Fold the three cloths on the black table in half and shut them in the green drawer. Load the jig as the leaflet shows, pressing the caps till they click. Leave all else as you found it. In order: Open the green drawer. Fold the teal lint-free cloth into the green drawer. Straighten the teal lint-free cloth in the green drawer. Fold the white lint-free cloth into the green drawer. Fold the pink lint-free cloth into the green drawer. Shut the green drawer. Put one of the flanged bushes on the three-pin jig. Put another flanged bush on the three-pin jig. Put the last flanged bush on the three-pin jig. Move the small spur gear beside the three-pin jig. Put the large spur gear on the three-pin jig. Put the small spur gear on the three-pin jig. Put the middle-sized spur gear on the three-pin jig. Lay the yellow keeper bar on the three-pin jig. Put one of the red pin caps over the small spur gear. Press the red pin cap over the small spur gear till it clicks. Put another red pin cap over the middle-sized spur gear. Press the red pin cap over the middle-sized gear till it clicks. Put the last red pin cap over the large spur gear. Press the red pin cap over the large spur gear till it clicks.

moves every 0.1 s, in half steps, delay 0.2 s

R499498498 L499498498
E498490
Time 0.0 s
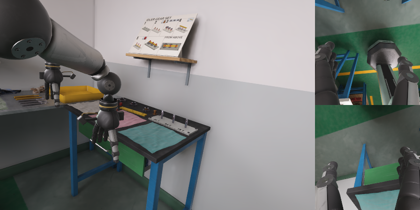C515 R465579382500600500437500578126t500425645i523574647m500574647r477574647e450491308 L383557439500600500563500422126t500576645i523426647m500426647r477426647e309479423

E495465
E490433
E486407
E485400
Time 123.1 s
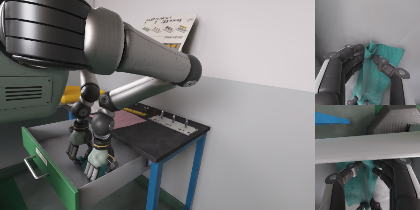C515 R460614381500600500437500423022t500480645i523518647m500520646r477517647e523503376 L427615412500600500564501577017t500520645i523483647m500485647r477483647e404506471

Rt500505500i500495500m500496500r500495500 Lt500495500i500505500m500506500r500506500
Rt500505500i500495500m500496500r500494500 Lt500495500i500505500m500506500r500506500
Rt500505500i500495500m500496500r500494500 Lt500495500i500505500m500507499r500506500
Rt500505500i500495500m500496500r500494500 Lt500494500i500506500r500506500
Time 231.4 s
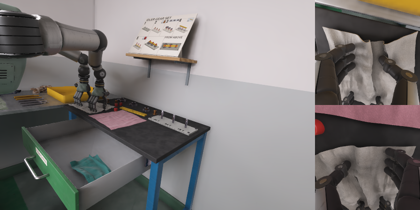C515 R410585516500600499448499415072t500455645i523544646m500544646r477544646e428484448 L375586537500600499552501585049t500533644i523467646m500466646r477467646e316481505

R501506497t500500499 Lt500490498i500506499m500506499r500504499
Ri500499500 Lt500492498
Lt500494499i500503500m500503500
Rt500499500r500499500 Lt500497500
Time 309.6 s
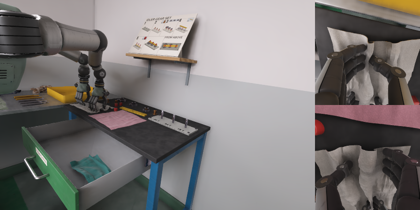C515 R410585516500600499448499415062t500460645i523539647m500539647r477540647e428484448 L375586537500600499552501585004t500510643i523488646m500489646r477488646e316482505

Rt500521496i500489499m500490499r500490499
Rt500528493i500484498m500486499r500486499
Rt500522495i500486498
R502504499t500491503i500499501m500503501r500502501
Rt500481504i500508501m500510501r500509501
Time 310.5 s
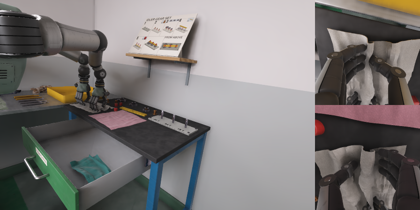C515 R410585516500600499448499415047t500469644i523532646m500533646r477533646e428484448 L375586537499600499552501585005t500511644i523488646m500488646r477488646e316482505

hold
Rt500495500i500502500m500502500
Rm500497500r500501500
Ri500501500m500496500
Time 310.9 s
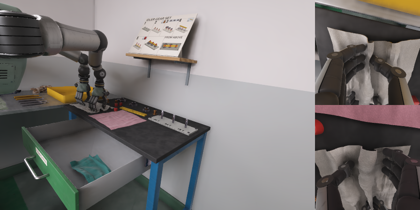C515 R410585516500600499448499415060t500463645i523539647m500540647r477539647e428484448 L375586537499600499552501585005t500511644i523487646m500488646r477487646e316482505

Rm500496500
Rt500499501i500499500r500499500
Rt500500501
Ri500499500
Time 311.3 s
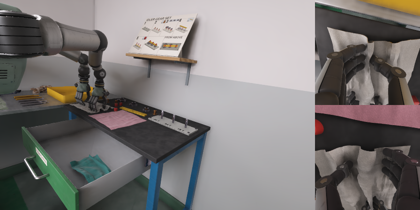C515 R410585515500600499448499415060t500460645i523539647m500537647r477539647e428484448 L375586537500600499552501585005t500511644i523487646m500488646r477487646e316482505

Rt500501500i500498500r500498500
R501504497t500502500
Ri500497500
Rt500503500r500497500
Ri500497500
Ri500497500
Rt500504500i500496500
R500502496r500496499
hold
Rt500504499
R500504496t500504499r500501500
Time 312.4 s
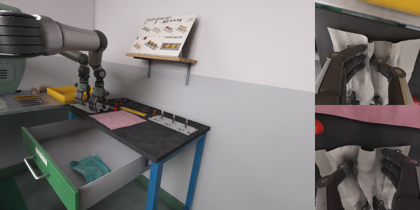C515 R410585515500600499448499415058t500461645i523537647m500537647r477536647e428484448 L375586537500600499552501585005t500511644i523487646m500488646r477487646e316482505

Ri500497499
R501502497
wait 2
R500504496m500499500
hold
Rt500501500
Ri500500501
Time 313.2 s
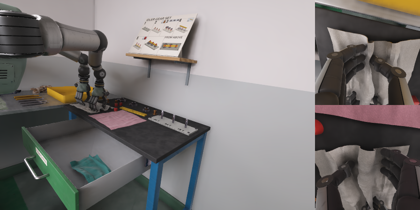C515 R410585515500600499448499415056t500464644i523535646m500537647r477535646e428484448 L375586537500600499552501585005t500511644i523487646m500488646r477487646e316482505

R501502497
Rt500500501m500498500r500501501
R500504496
R500504496
Rt500499500i500501500m500499500r500501500
Rm500501500
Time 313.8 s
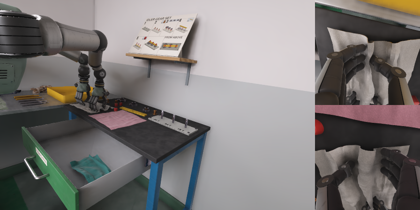C515 R410585516500600499448499415054t500464645i523535647m500536647r477535647e428484448 L375586537500600499552501585006t500511644i523487646m500488646r477487646e316482505

R501502497
Ri500502500
R500504496t500498500
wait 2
R501502497t500497501
Ri500502501r500502500
hold
R500504496i500502501
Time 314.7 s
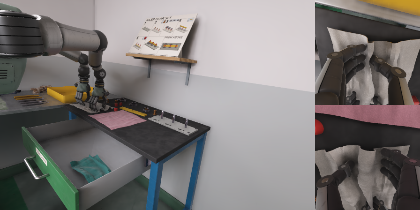C515 R410585516500600499448499415055t500463645i523535647m500536647r477536647e428484448 L375586537500600499552501585006t500511644i523487646m500488646r477487646e316482505

Rr500499500
Rt500497500i500503500r500499500
R501502497
hold
Rt500497500i500503500
R501504497
Rt500497500
hold
R501502497
Rt500496501
hold
R500504496
hold
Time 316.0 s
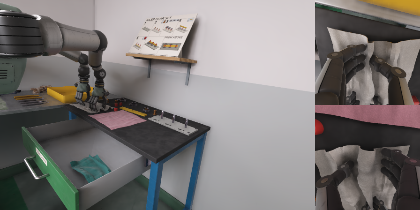C515 R410585516500600499448499415057t500462645i523536646m500536647r477536647e428484448 L375586537499600499552501585006t500511644i523487646m500488646r477487646e316482505

R501502497
hold
Rt500498500
hold
Ri500501500
R501504497
hold
Ri500500501
R501502497
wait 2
Rt500499501i500499500
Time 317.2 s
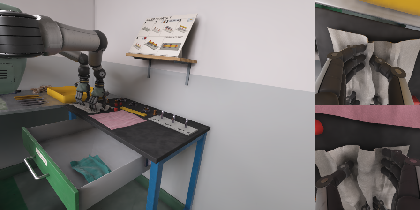C515 R410585515500600499448499415057t500462645i523537647m500536647r477536646e428484448 L375586537500600499552501585006t500511644i523487646m500488646r477487646e316482505

R501504497
hold
hold
R501502497t500499500
hold
hold
R501504497i500498500
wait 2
R501502497t500500499i500498499
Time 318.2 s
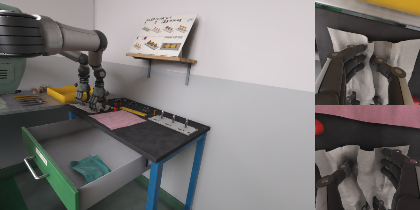C515 R410585516500600499448499415057t500462645i523537647m500536647r477536646e428484448 L375586537500600499552501585006t500511644i523487646m500488646r477487646e316482505

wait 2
R500502496i500498500
Rt500500501i500499500
R501504497t500501501
hold
R500502496i500500501
hold
Ri500501500
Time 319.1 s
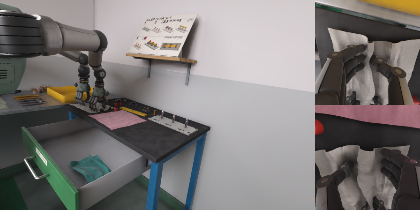C515 R410585516500600499448499415057t500462645i523535646m500536647r477536646e428484448 L375586537500600499552501585006t500511644i523487646m500488646r477487646e316482505

R501504497i500501500
hold
hold
R500502496
hold
R500504496i500501500
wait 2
R500502496
hold
Ri500502501
R500504496
Rm500499500
hold
R500502496
hold
R500504496
